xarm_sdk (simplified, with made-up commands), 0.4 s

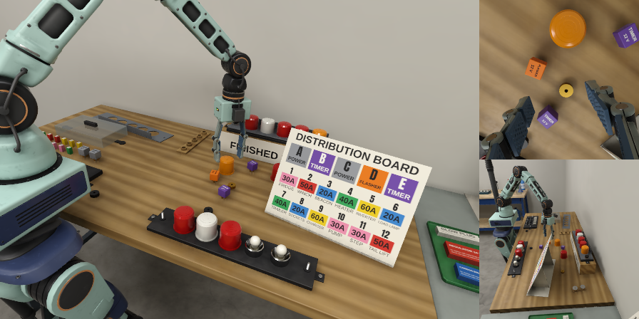R 448 -313 120, -1 1 -100, 75 -66 -1, 70. Base. Camera -302 -611 558, 82 29 -49, 37 -93 8
arm.set_servo_cartesian([447.9, -312.5, 119.9, -179.3, 0.1, 48.8])
arm.set_gripper_position(429)
base.move(0.0, 0.0, 0.0)

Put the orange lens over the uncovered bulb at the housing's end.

arm.set_servo_cartesian([518.4, -280.0, 104.3, -179.6, -0.1, 48.8])
base.move(0.0, -0.1, 0.0)
